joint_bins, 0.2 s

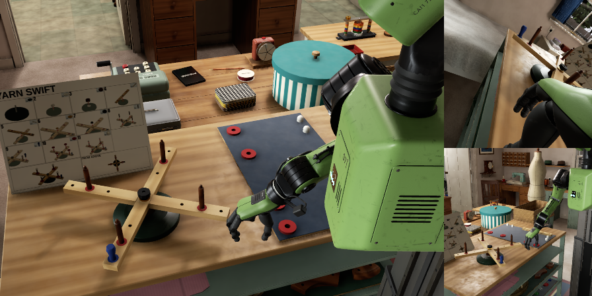R joints -51 38 133 -46 40, 237 -263 51, 0 0 -100, 100 -5 0, 54, tips 15 12 125, 24 81 125, 6 81 125, -10 40 66. Torso joints 844. Base. Camera 309 556 947, 0 -80 -60, -100 -1 1

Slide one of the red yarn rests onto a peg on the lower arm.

128 127 128 128 127 142 128 128 128 128 128 128 128 128 128 128 128 128 128 128 128 108
